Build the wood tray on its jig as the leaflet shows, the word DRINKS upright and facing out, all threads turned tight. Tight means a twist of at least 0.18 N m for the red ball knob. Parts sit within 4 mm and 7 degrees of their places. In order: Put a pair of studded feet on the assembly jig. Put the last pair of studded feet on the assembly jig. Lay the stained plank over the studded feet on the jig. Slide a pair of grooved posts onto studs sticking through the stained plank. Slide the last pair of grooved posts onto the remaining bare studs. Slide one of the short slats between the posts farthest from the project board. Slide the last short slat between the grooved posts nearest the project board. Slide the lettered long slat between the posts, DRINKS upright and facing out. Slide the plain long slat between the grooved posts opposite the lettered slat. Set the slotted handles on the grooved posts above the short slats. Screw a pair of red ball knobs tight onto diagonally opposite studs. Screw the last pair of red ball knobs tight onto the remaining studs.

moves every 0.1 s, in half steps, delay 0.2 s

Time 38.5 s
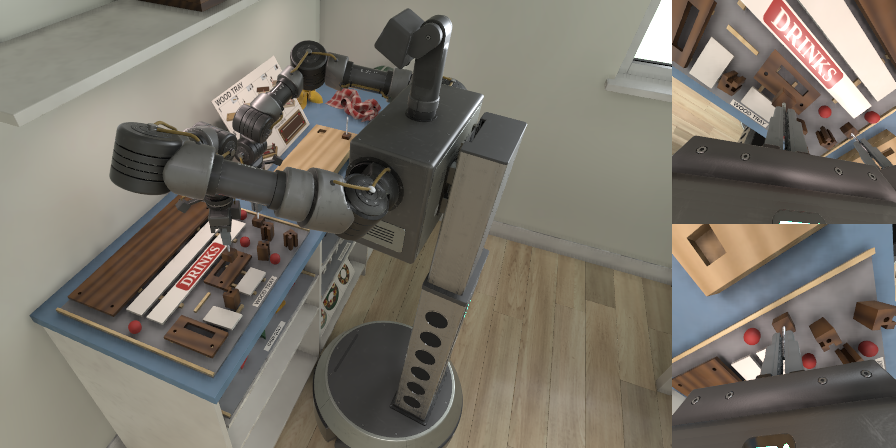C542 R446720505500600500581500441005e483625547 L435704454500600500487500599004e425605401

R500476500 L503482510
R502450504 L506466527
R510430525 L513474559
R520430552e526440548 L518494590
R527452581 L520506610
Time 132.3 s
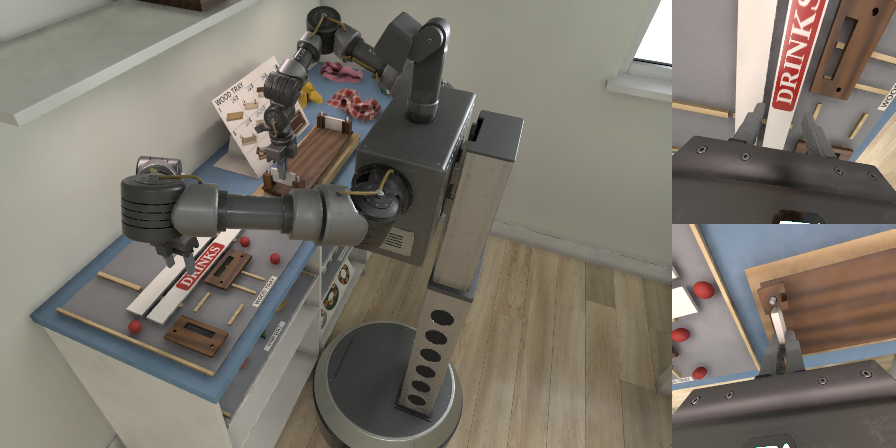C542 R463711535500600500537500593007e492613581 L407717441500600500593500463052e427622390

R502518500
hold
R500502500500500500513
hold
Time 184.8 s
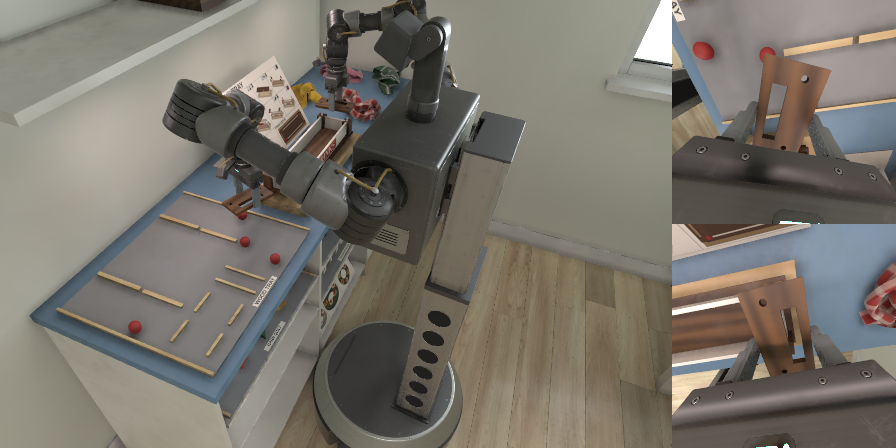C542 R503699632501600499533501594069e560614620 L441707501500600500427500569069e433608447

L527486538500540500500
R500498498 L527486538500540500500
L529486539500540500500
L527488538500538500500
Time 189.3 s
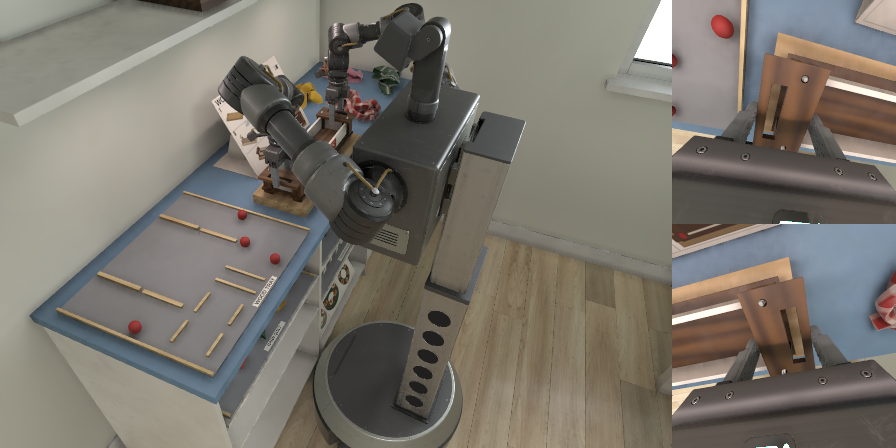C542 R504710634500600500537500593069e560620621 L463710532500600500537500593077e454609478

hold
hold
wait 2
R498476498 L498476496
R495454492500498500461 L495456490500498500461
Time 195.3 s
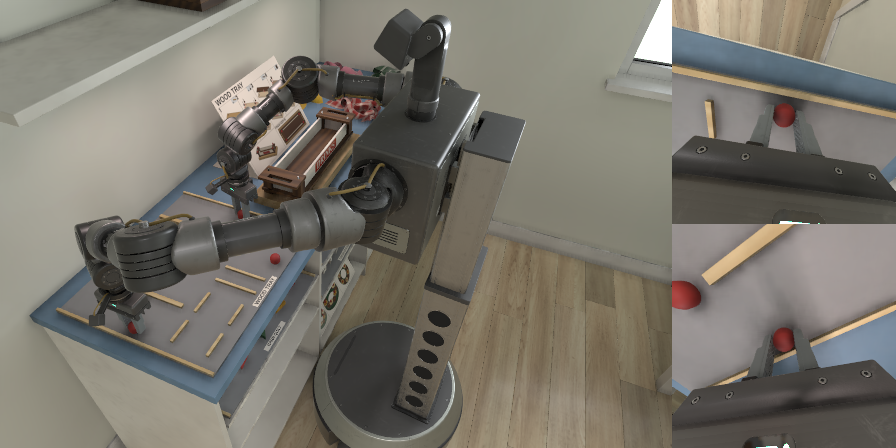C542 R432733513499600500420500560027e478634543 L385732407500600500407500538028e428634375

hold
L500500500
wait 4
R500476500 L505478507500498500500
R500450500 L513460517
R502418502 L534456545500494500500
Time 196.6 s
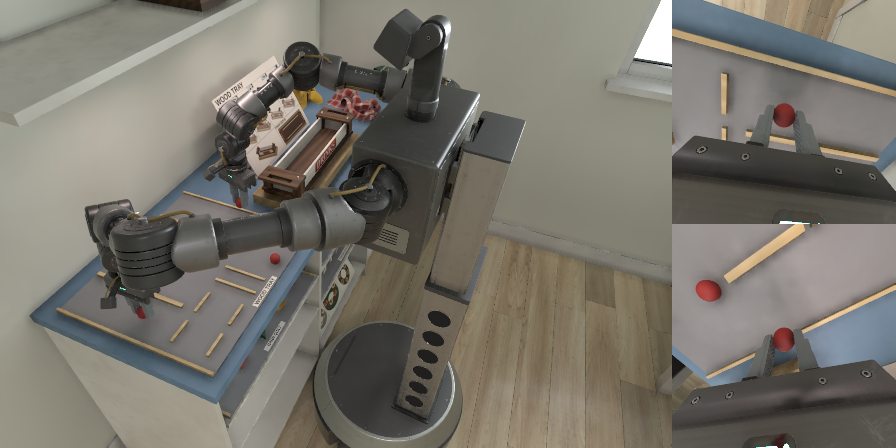C542 R432720513499600500420499560027e480623545 L390726413500600500406500535028e429631374

R540454588 L566472590500490498500e486486547
R547474601 L566472590500490500500e486484551
R547486601 L567474588500490500500e486470565
R549494601 L567476588502490498500e490462571
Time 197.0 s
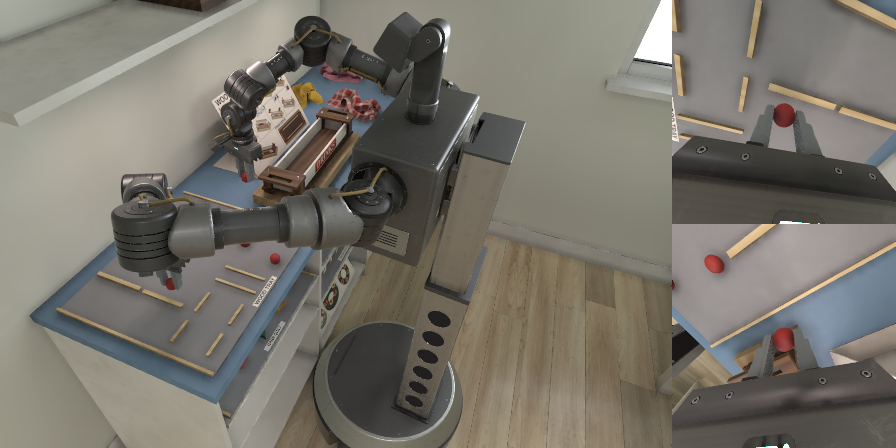C542 R438702525499600500420499560027e487611558 L405720433500600500404500527028e426628382

R549492601 L565474588502490498500
R549490603e558482575 L565474586500490498500
R549490603e560482570 L567474588500490500500
R547490601 L565474588500490500500
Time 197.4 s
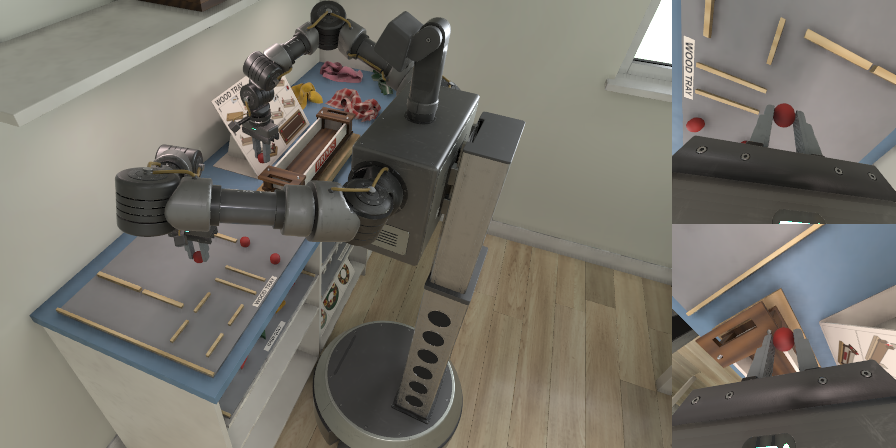C542 R448700546499600500420500560027e497607577 L418714452500600500402500520028e424621396

R549492601 L567474588500490498500e508462593
R549492603 L565474588500490498500e516458598
R549492601 L565472588500490500500e520468598
R549490601 L567474588500488500500e520480592
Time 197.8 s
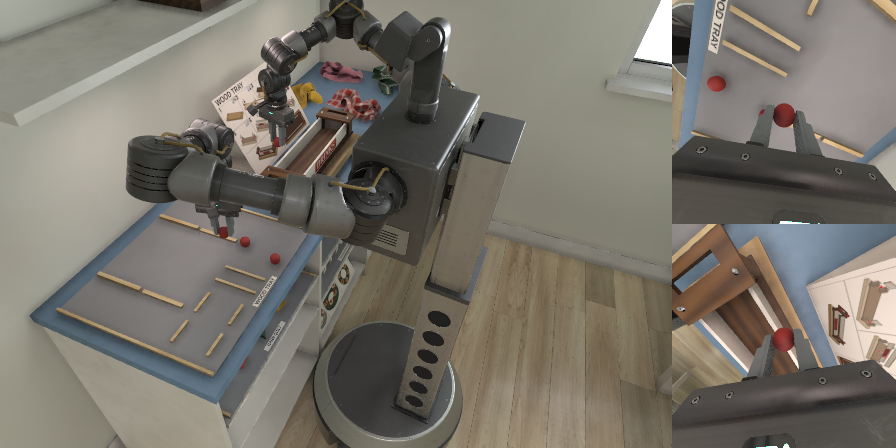C542 R458698567499600500420500560027e510605592 L432709470500600500401500512028e424616415

R547490601 L565474588502490500500e526484593
R549492601 L565474586502490500500e530484589
R547490601 L565474586500490498500e536486590
R547490601e559510533 L565474588500490498500e540486588
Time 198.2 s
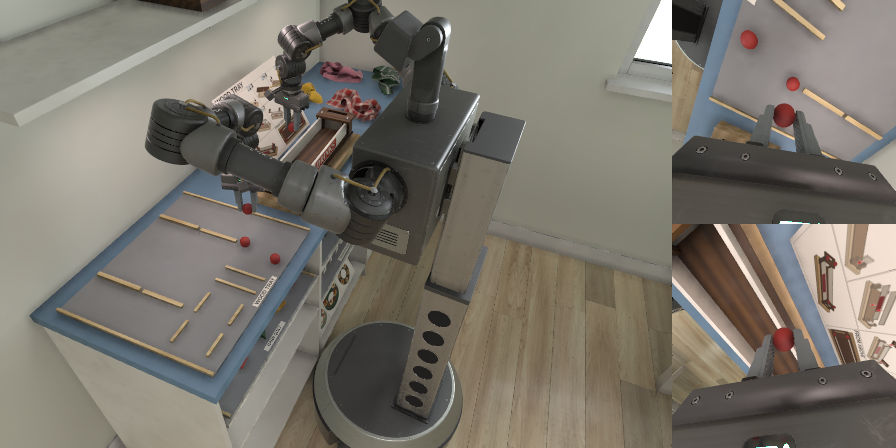C542 R467696586499600499420500560027e524604603 L443704487500600500400500505028e428611435

R547490601e557518533 L567474588500490500500
R551492603 L567474588502490500500
R551492601 L567474586502490500500e565470582
R548492599 L563474584500490500500e573466579
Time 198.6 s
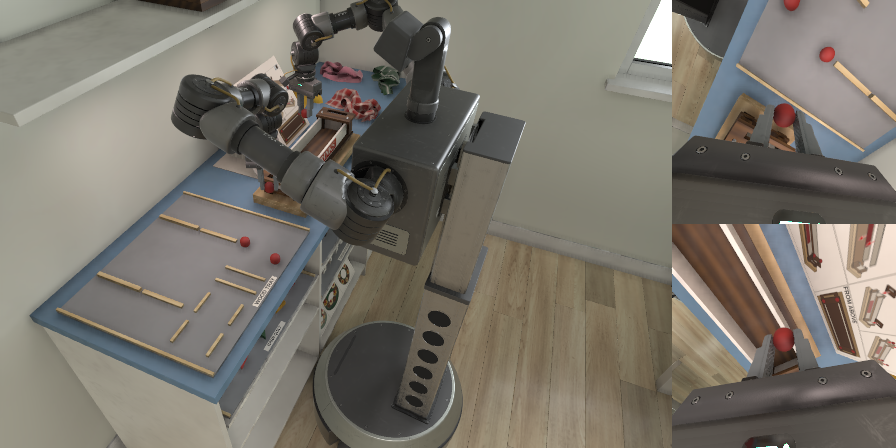C542 R477694607499600499420500560027e537606610 L457699505500600500400500498028e437607454

R546492594 L561478582500490500500
R534508569 L547496562502492500500
R518522542 L527514538502494500500
R505520516 L509516515
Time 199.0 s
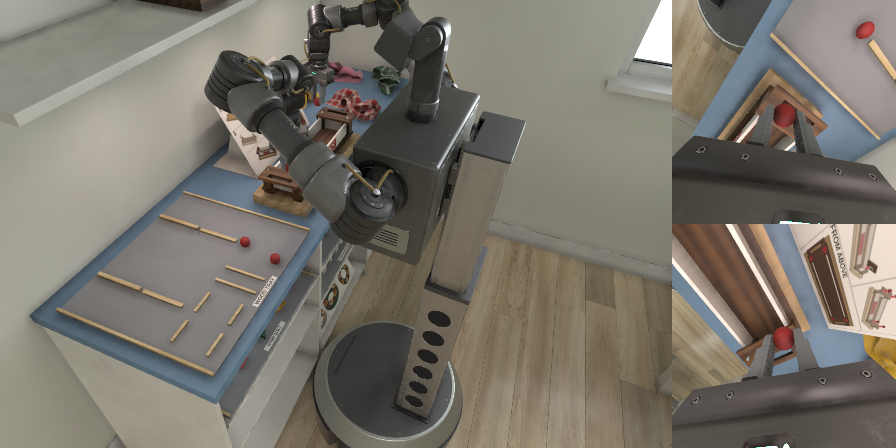C542 R488693631499600499420500560027e545607614 L472693525500600499401500490028e451603471

hold
R500498496
hold
hold
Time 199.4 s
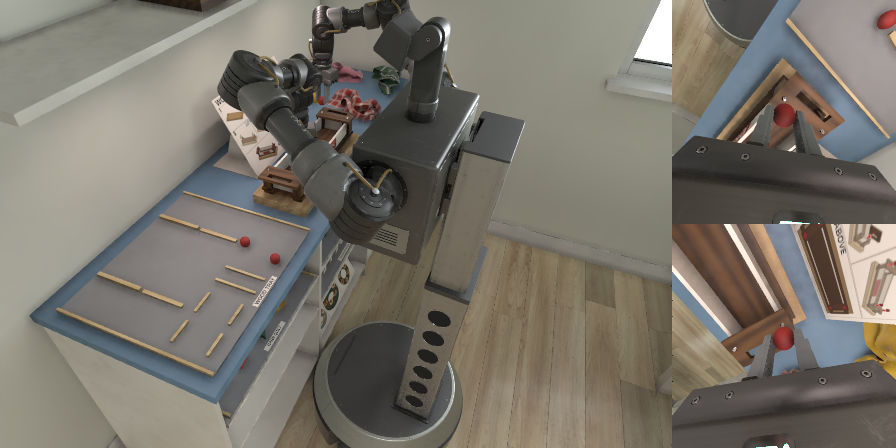C542 R490696637500600500420500560027e546609615 L475695530500600500401500487028e454605476

hold
hold
hold
L500500498500498500500
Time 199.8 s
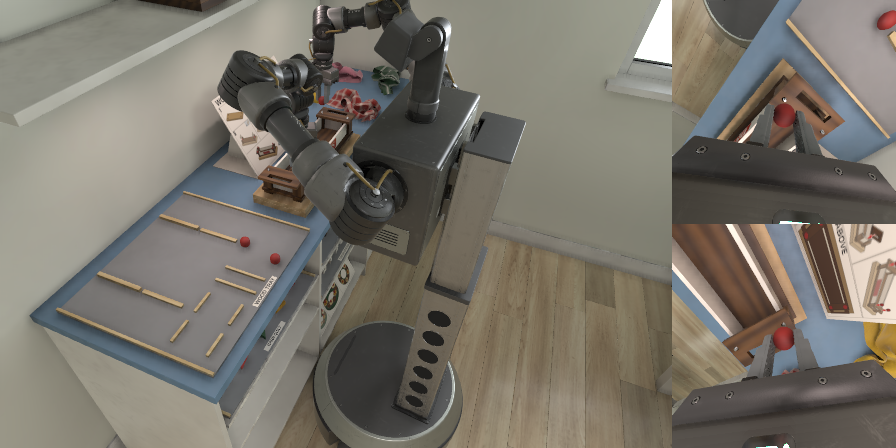C542 R491696636499600500420500560027e546609615 L475695530500600500401500487028e454605475

hold
hold
hold
R500514500 L500512498
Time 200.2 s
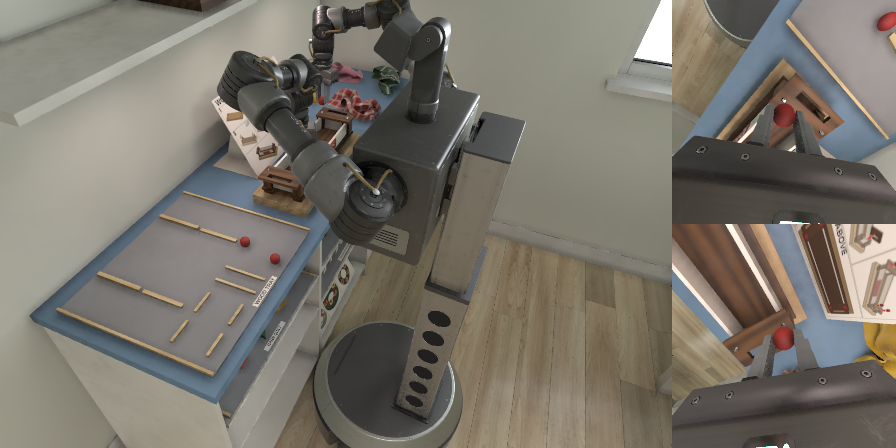C542 R491696636499600500420500560027e546609615 L475695530500600500401500486028e454605476

R502528500 L500522496
R502534500 L500528496
R500528500 L500526498500498500500
R500522500e499520506 L502522498
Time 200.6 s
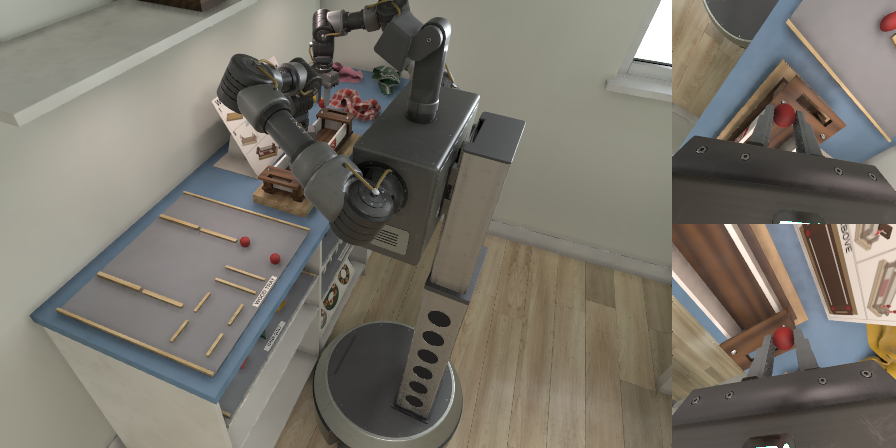C542 R491699636500600500420500560027e546611616 L475697530500600500401500486028e454607476

R500516500e499520506 L500516500
R500510498e502514504 L500514500
Re502506502 L500514500
L500510500
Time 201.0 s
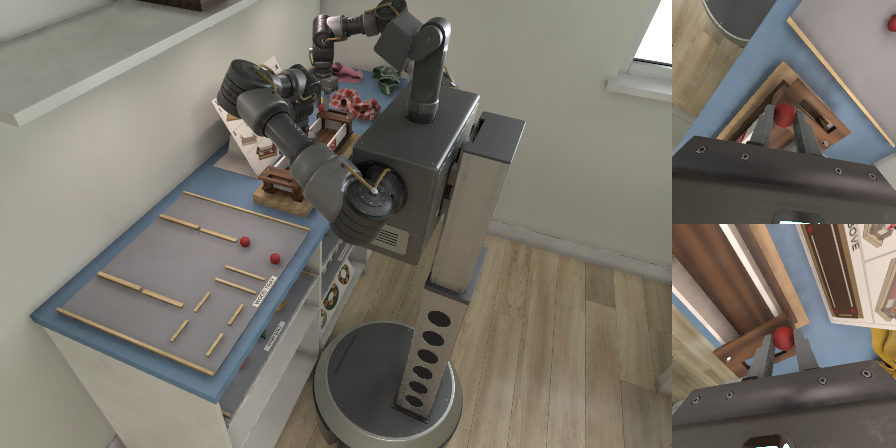C542 R491704636499600500420500560027e546615617 L475702530500600500401500485028e453610477

hold
hold
R500498500 L498496498
R500492500 L500492498
R500498500 L500498498
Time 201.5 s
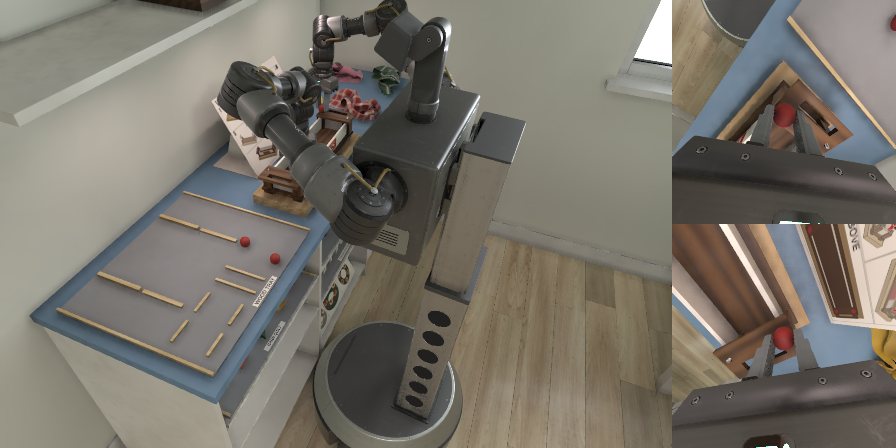C542 R491704636499600500420499560027e546615617 L476704530500600500401500485028e453611477

R500504498 L500506498
R500504498 L500508498
hold
hold
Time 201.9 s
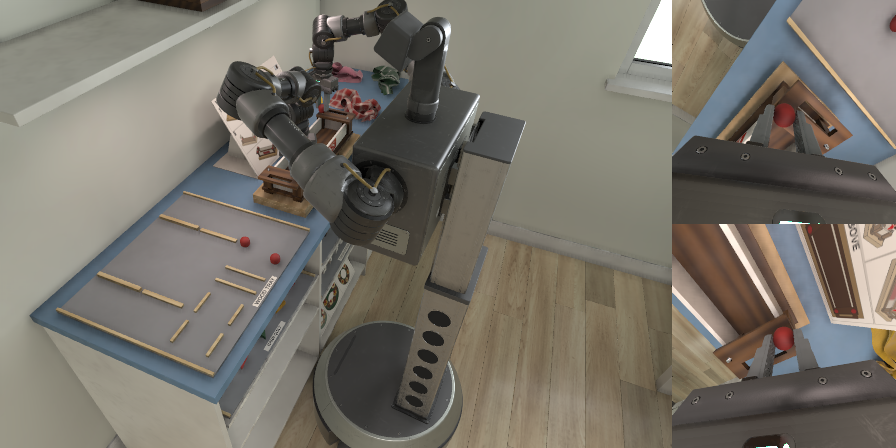C542 R491704636499600500420500560027e546615617 L476704529500600500401500485028e452611477

R502496502 L500496502
R502492502 L500490504
R502496502 L500496504
R502504502 L500508500
L500510498
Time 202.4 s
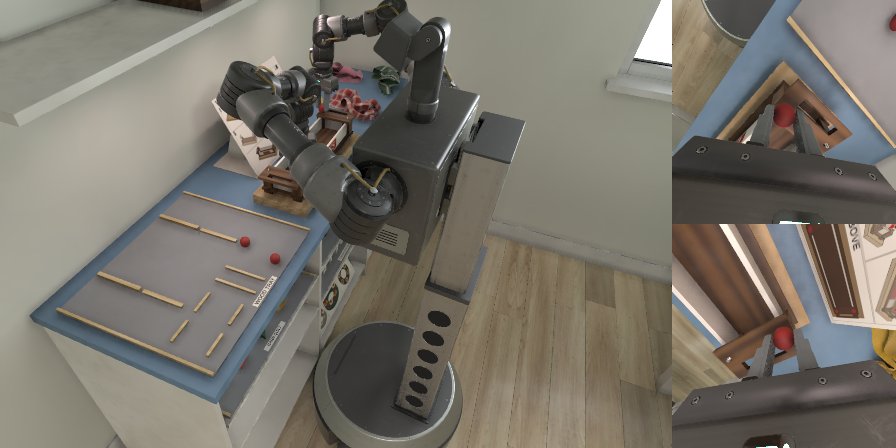C542 R491704636500600499420500560027e546615617 L475703530500600500401500485028e453611477

R500504500
hold
hold
R502488500
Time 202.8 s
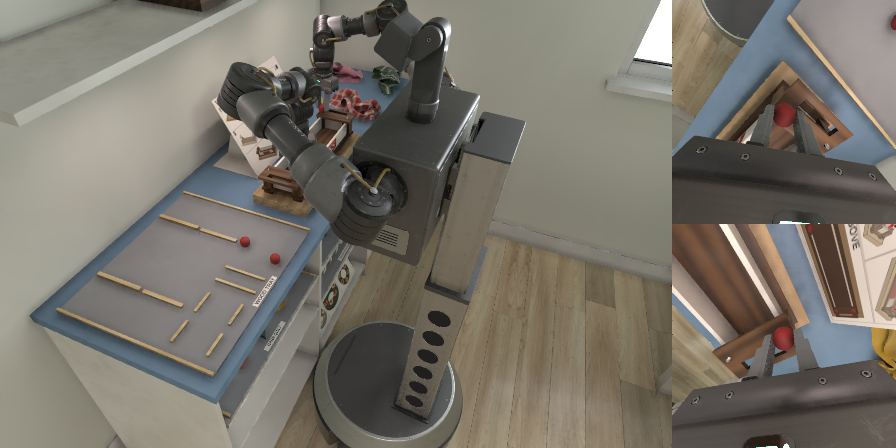C542 R491704636499600500420500560027e546615617 L475704530500600500401500485028e453612477

R500470500
R500458500
R500460498
R500474496
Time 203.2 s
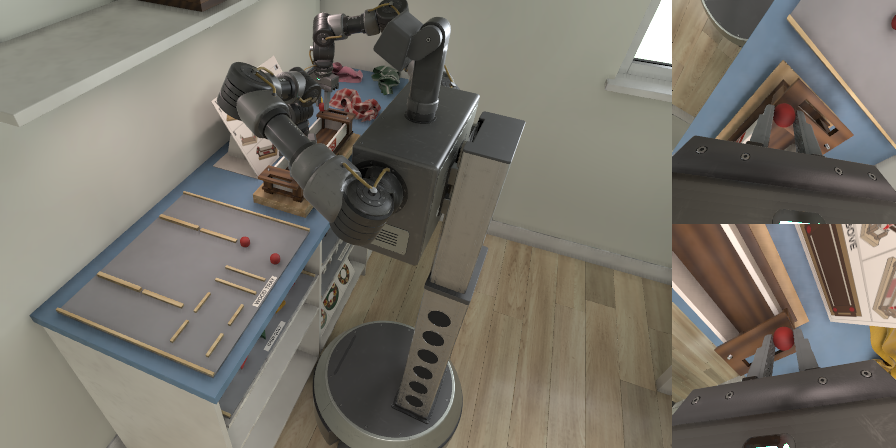C542 R491701637499600500420500560027e547614617 L475704530500600500401500485028e453612477

R500490498
hold
hold
hold
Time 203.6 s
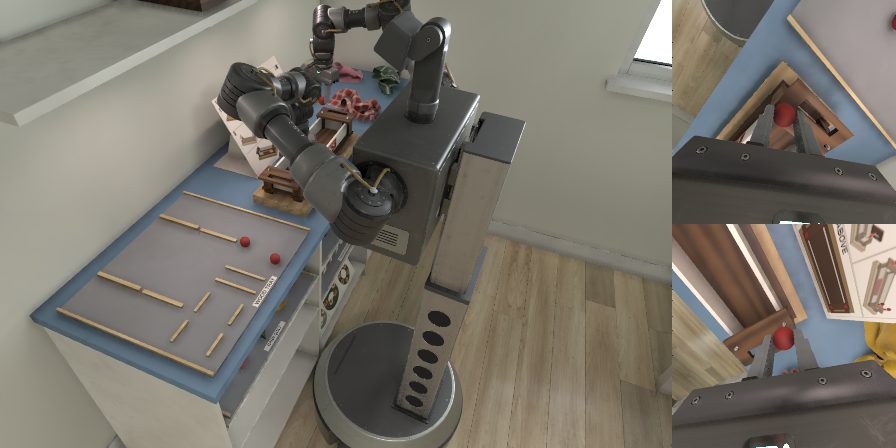C542 R491696636499600500420500560027e547611616 L475704530500600500401500485028e453612477

hold
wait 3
R498514500
R496528500
R498534500500498500500
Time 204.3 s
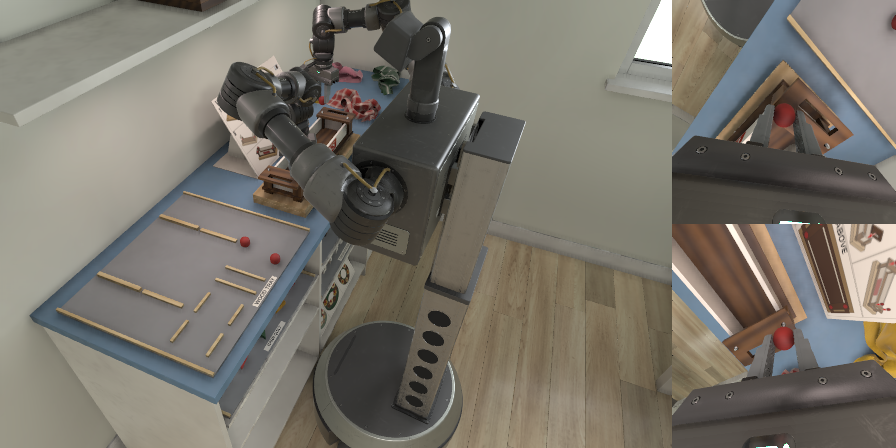C542 R491696636499600500420500560027e547611616 L475704530500600500401500485028e453612477

R498528500
R500522498
R500518498
hold
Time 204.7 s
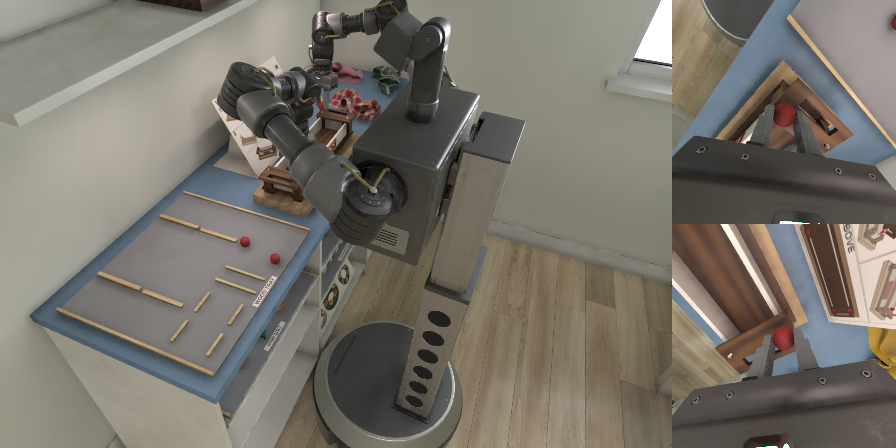C542 R490702636500600500420500560027e546614617 L475704530500600500401500485028e453612477

hold
hold
R502502498
R504496498
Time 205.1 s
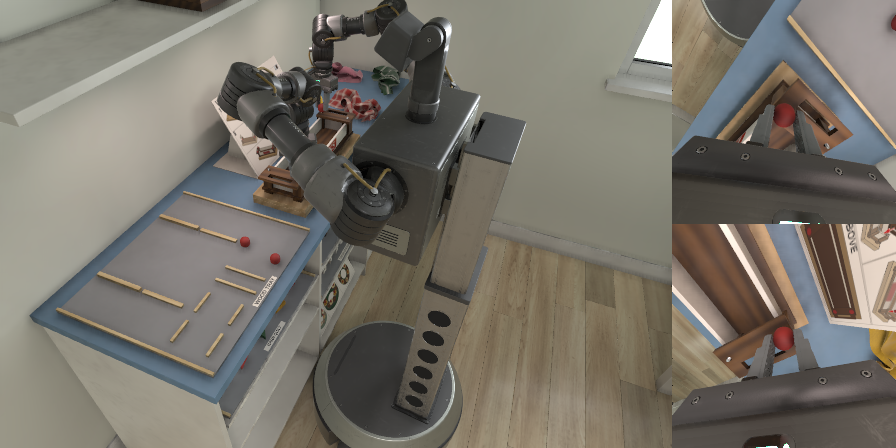C542 R490703636499600500420499560027e546615617 L476704530500600500401500485028e453612477

R504502498
R502508498
R502508498
hold
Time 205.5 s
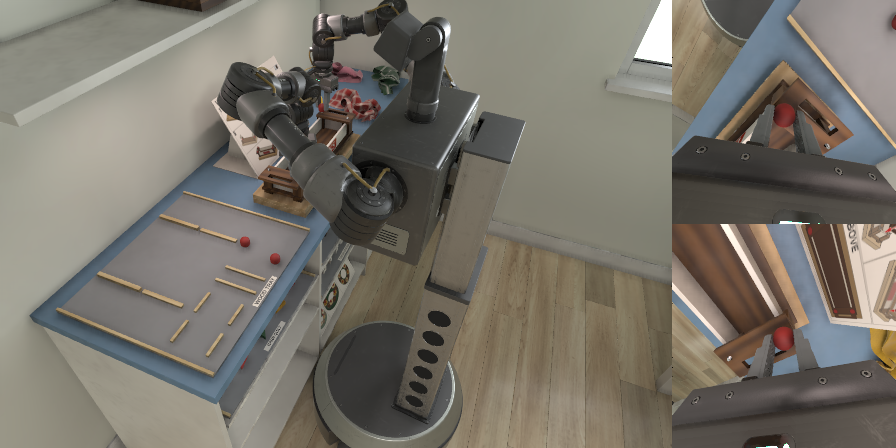C542 R491703636499600500420500560027e547615617 L475704530500600500401500485028e453612477

hold
R500496502
R498490504
R498496504
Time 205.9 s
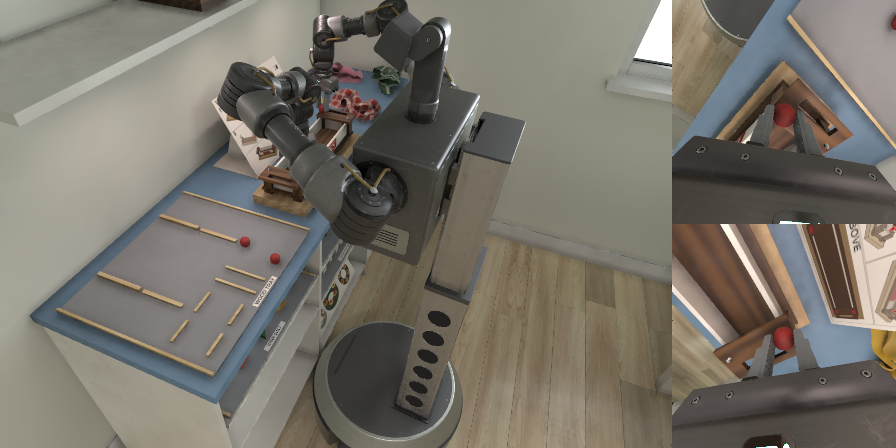C542 R491704636499600500420499560027e547615617 L475704530500600500401500485028e453612477

R500504502
R500506500
hold
hold
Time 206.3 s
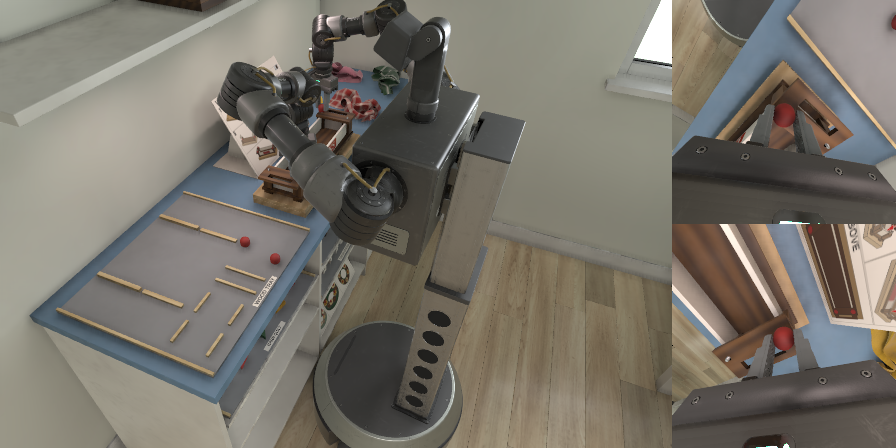C542 R490704636500600499420500560027e546616617 L475704530500600500401500485028e453612477

R502486500
R502468500
R500458498
R500460496
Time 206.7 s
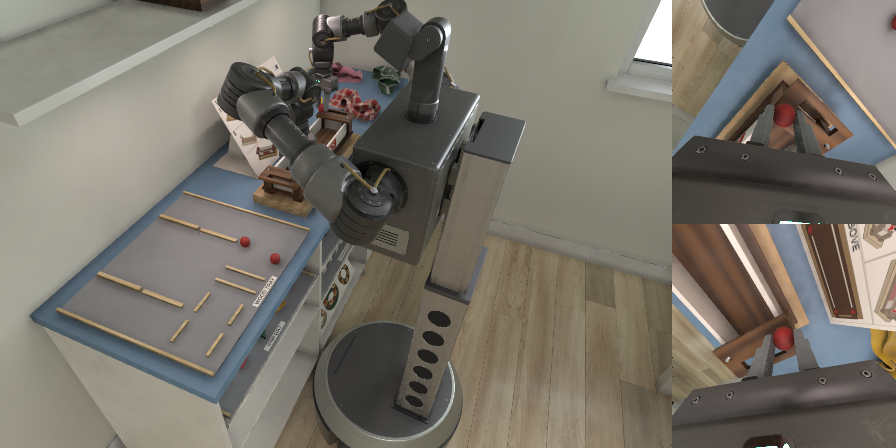C542 R491704636499600500420500560027e546615617 L475704530500600500401500485028e453612477

R500474496
hold
hold
hold
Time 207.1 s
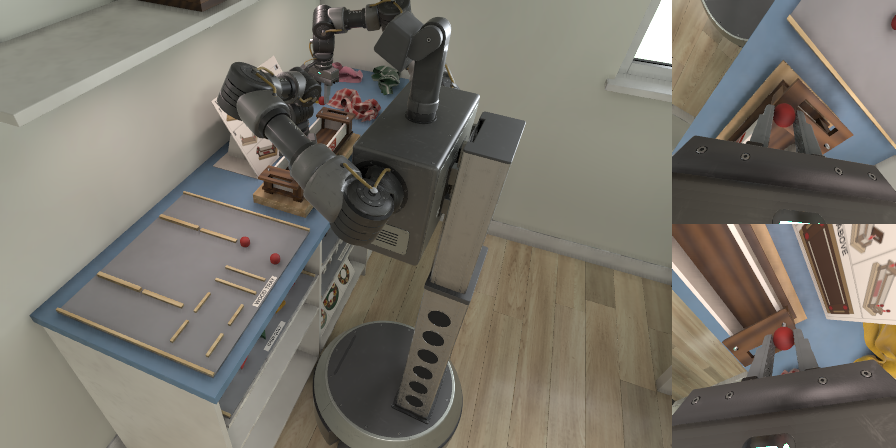C542 R491696636499600500420499560027e547611616 L475704530500600500401500485028e453612477

hold
hold
hold
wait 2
R502514500
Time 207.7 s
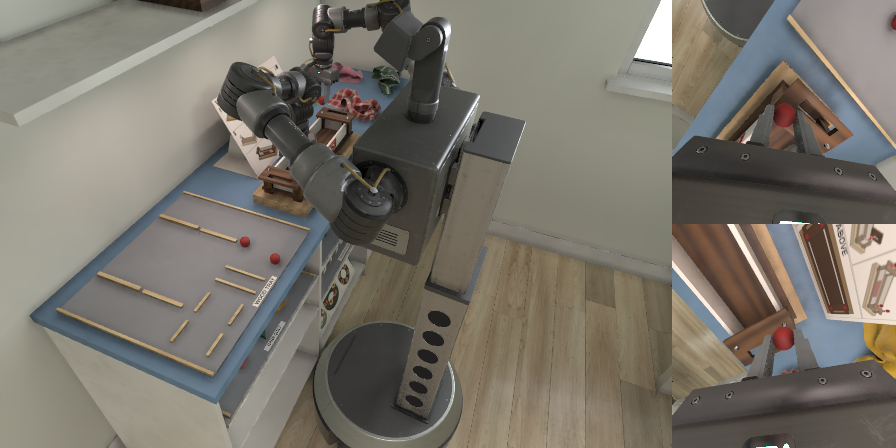C542 R491696636499600500420500560027e547611616 L475704530500600500401500485028e453612477

R502530500
R502534500500502500500
R500528500
R500522500
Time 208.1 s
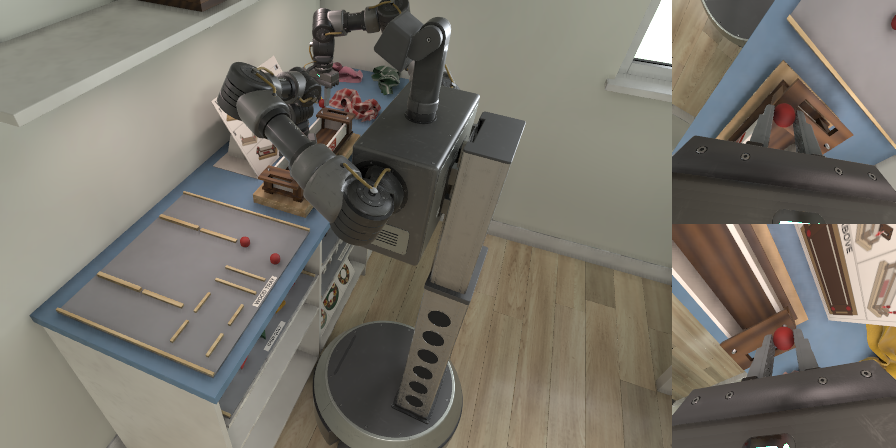C542 R491700636500600500420500560027e547613617 L475704530500600500401500485028e453612477

R500518500
R500510498
hold
hold
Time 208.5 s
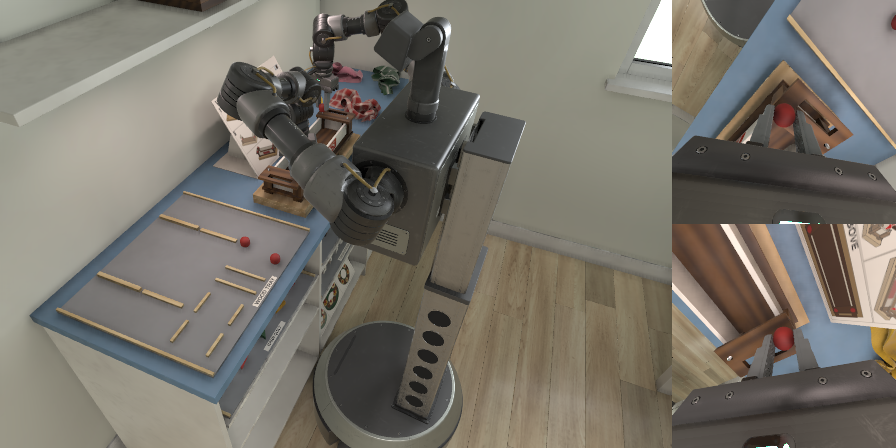C542 R491703636499600500420499560027e547615617 L475704530500600500401500485028e453612477

R500502500
R500496500
R496496500
R494500497
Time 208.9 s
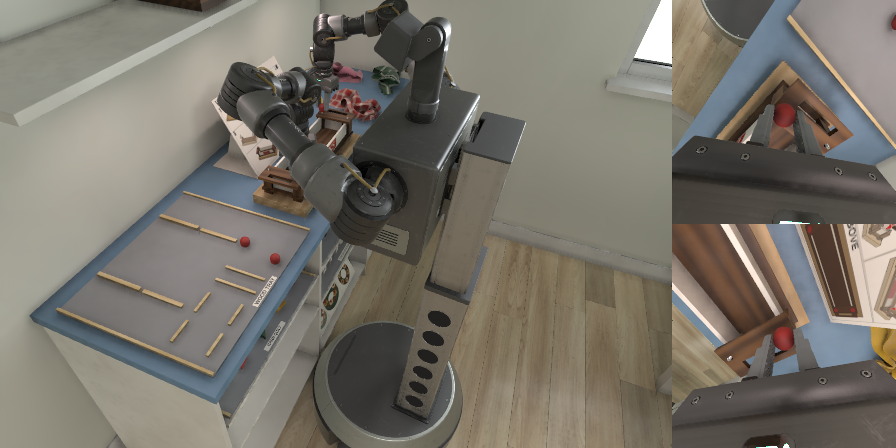C542 R491703636499600500420500560027e547616617 L475704530500600500401500485028e453612477

R494506497
R498508498
R500508500
hold
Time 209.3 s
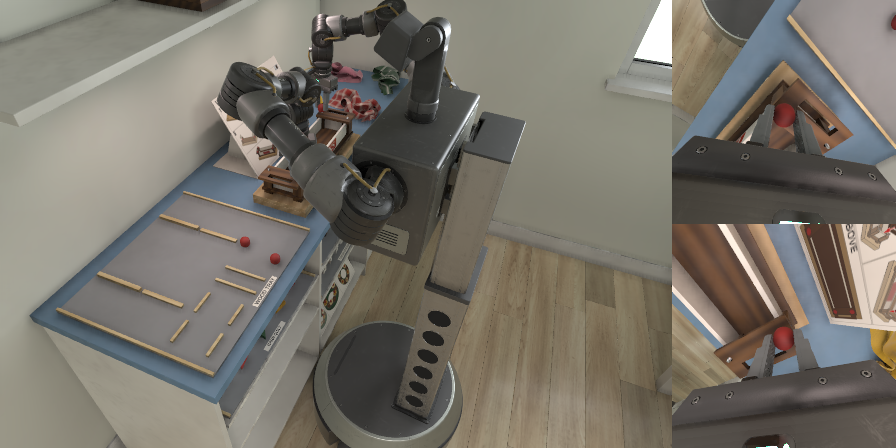C542 R490703636500600500420500560027e546616617 L475704530500600500401500485028e453612477

hold
hold
R498496500
R500490500
R504490502
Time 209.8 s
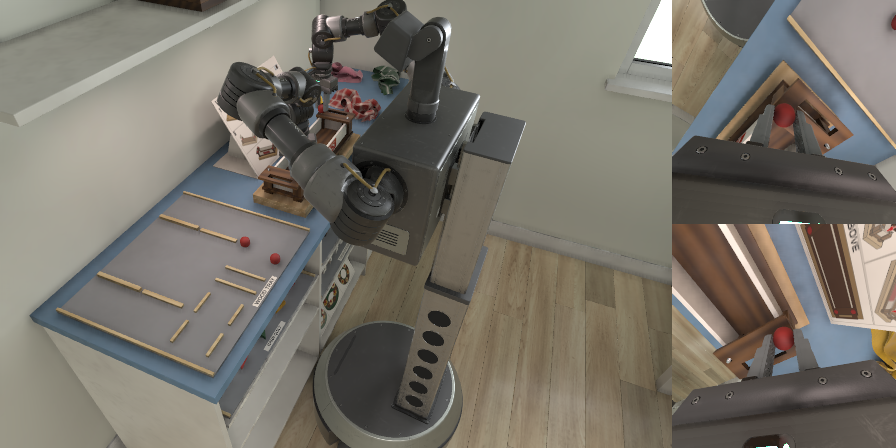C542 R490704636500600500420500560027e546616617 L476704530500600500401500485028e453612477

R508494503
R506502503
R504508500
R500510500
